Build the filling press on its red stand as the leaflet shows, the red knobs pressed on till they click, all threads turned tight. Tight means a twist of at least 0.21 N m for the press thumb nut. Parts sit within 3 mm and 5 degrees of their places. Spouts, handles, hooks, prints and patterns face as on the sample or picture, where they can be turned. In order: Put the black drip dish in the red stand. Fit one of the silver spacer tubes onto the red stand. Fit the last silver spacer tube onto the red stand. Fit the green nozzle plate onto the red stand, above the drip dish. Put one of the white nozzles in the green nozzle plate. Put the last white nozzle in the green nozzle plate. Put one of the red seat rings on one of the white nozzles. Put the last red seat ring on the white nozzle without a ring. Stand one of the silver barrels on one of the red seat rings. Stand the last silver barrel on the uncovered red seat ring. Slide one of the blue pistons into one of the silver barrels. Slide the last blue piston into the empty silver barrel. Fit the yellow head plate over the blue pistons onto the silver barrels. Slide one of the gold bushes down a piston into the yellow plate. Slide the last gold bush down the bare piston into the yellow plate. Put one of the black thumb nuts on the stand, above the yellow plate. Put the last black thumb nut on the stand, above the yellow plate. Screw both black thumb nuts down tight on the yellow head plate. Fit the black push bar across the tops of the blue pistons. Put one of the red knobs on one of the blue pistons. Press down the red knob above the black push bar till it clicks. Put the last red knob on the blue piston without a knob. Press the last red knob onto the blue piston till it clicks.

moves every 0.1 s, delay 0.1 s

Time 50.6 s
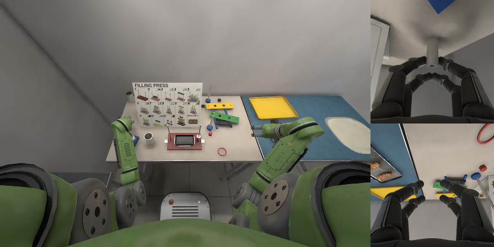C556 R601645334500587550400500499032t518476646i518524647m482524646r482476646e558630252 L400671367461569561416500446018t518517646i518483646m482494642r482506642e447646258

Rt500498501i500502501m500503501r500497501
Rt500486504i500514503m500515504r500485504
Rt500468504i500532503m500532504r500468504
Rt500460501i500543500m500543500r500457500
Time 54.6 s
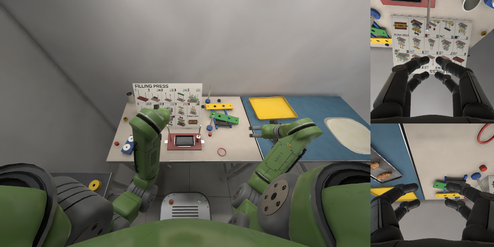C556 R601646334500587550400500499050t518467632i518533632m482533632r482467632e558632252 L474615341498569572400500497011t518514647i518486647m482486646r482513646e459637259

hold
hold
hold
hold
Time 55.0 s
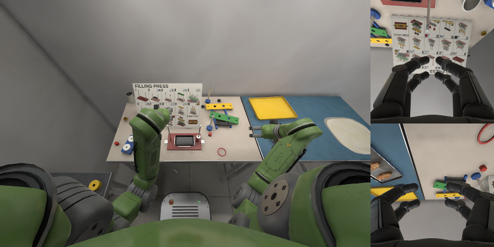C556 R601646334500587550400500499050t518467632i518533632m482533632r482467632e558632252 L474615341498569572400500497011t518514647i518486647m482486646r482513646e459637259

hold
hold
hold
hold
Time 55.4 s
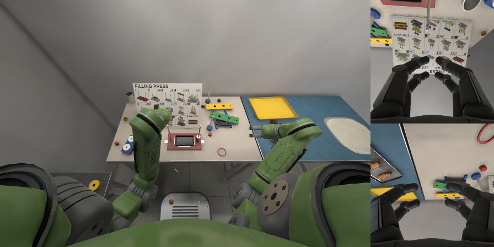C556 R601646334500587550400500499050t518467632i518533632m482533632r482467632e558632252 L474615341498569572400500497011t518514647i518486647m482486646r482513646e459637259

L498501498i500499500
L491509494t500506500i500493500m500494501r500507501
L483520489500501500500t500512500i500488500m500488501r500512501
L475530479499501500500i500489500m500489500e479513455
L470537472499501500500r500507500e476507434
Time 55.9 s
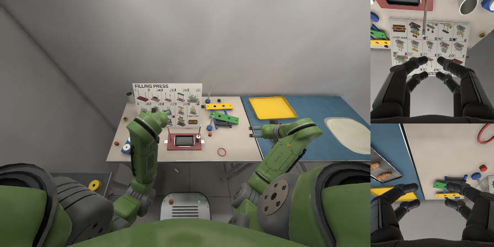C556 R600647334500587550400500499050t518467632i518533632m482533632r482467632e558632252 L469621337498569572400500498027t518522647i518479647m482479647r482521647e454642248

L470537473499501500500e481501430
L474533479e491495439
L482527489m500499500e498492457
Re500500500 L489521497e502492473
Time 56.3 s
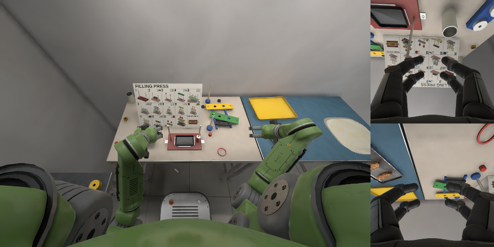C556 R601647334500587550400500499050t518467632i518533632m482533632r482467632e558632253 L458637328499571571400500499035t518526647i518474647m482475646r482525647e449641223

L494512501
hold
hold
hold
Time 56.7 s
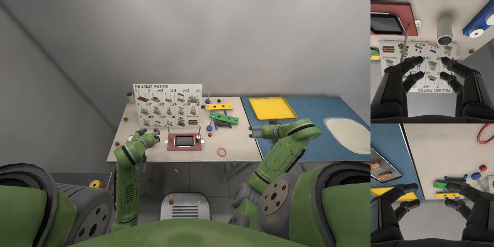C556 R601647334500587550400500499050t518467632i518533632m482533632r482467632e558632252 L456642328499571571400500499036t518526647i518474647m482474646r482526647e449640219

hold
hold
B498498500
B490492500
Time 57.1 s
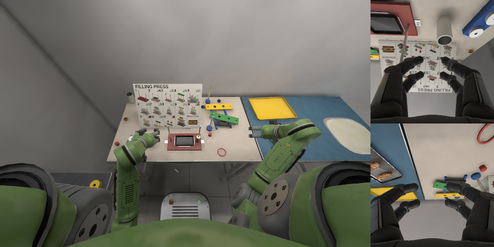C556 R601647334500587550400500499050t518467632i518533632m482533632r482467632e558632252 L456642328499571571400500499036t518526647i518474647m482474646r482526647e450640220

B480483500
B470475500
B463468500
B457463500
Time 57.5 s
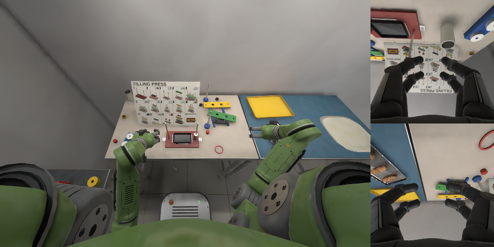C556 R601647333500587549400500499050t518467632i518533632m482533632r482467632e562632248 L456642326499571571400501499036t518526647i518474647m482474646r482526647e453640215

B453460500
B452459500
B455461500
B459465500
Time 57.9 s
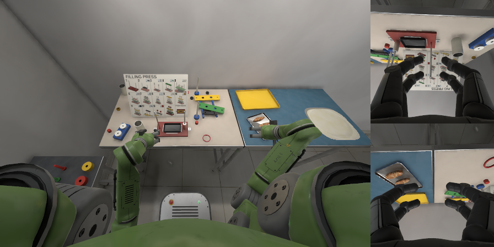C556 R600647334500587550400500499050t518467632i518533632m482533632r482467632e560632251 L455642328499570571400500499036t518526647i518474647m482474646r482526647e451640218

B465471500
B474478500
B484486500
B493494500
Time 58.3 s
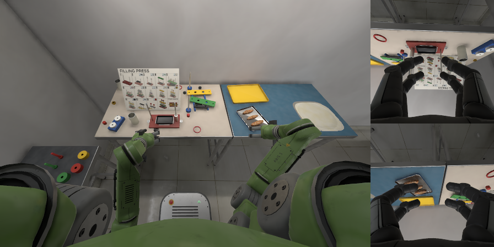C556 R600647335499586550400500499050t518467632i518533632m482533632r482467632e557633254 L455641328499570571400500499036t518526647i518474647m482474646r482526647e449641221

hold
hold
hold
hold
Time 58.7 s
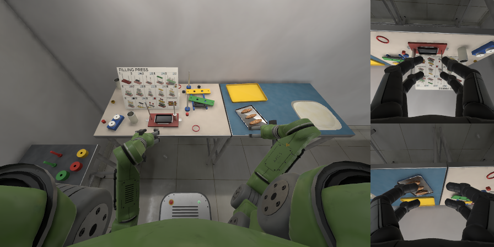C556 R601647334500587550400500499050t518467632i518533632m482533632r482467632e559632252 L456642328499571571400500498036t518526647i518474647m482474646r482526647e450640219

L502498496500501500500
hold
hold
hold
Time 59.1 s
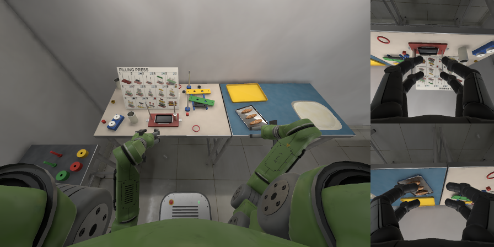C556 R600647334500587550400500499050t518467632i518533632m482533632r482467632e558632253 L456642328500571571400500499036t518526647i518474647m482474646r482526647e449640220

hold
R499500500 L499501500
R500502499 L500503499
R500506499e500507500 L500505499e500507500
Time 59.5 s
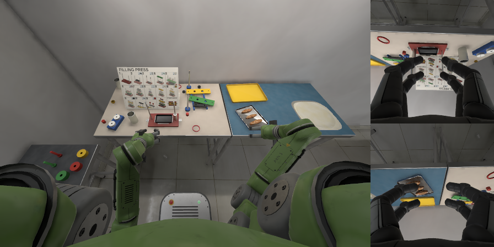C556 R601648334500587550400500499050t518467632i518533632m482533632r482467632e558633252 L456642328500571571400500499036t518526647i518474647m482474646r482526647e450640219

R500509499e500511500 L500509499e500512501
R499512499e500514500 L500512499e500515501
R499515499e500516500 L499515499e500516500
R500518500e500519500 L499519499e500519500
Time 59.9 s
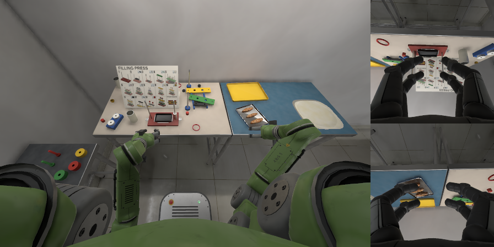C556 R600648334500587550400500499050t518467632i518533632m482533632r482467632e558634252 L456642328500571571400500499036t518526647i518474647m482474646r482526647e450641220

R500520500e500520500 L500521499e500520499
R500524499e499522499 L500524500e500520498
R499524499e499522499 L500524500e500520497
R499521499e499521499 L500522499e500520498
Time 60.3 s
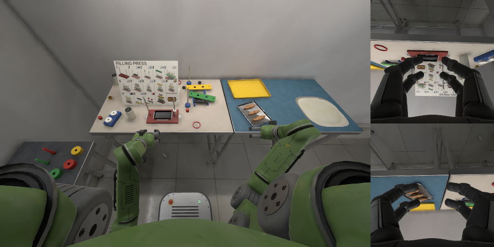C556 R601649334500587550400500499050t518467632i518533632m482533632r482467632e558634252 L456643328500571571400500499036t518526647i518474647m482474646r482526647e450641219

R500521499e500521500 L499521499e500521499
R500520499e500521500 L499520499e500522500
R500520500e500521501 L500520499e500522501
R500521500e500521500 L500521500e500521500
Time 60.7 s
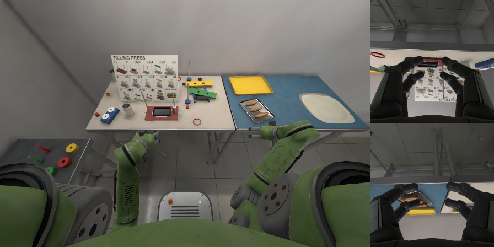C556 R601649334500587550400500499050t518467632i518533632m482533632r482467632e558634252 L456643328500571571400500499036t518526647i518474647m482474646r482526647e450641219

R500520499e500521500 L500520500e500521500
R499520499e500521500 L500520499e500521500
R499521499e500521500 L499521499e500521499
R500520499e500521500 L499521499e500521500
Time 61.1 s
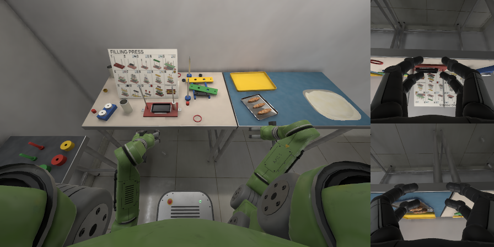C556 R600649334500587550400500499050t518467632i518533632m482533632r482467632e558634252 L456643328500571571400500499036t518526647i518474647m482474646r482526647e450641218

R500520500e500521500 L500521499e500521500
R500520500e500521500 L500520500e500521501
R499519499e500520500 L500519500e500521501
R500519499e500520500 L500519499e500521501
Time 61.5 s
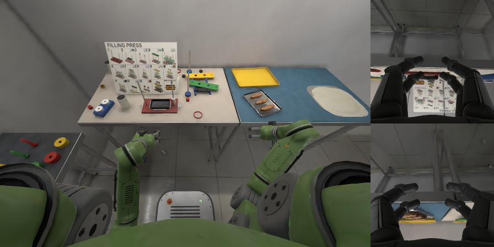C556 R601649334500587550400500499050t518467632i518533632m482533632r482467632e558634252 L456643328500571571400500499036t518526647i518474647m482474646r482526647e450641219

R500521500e500521500 L499521499e500521499
R500521500e500521500 L499521499e500521500
R499519499e500521500 L500520499e500521501
R499520499e500522500 L500521500e500521500
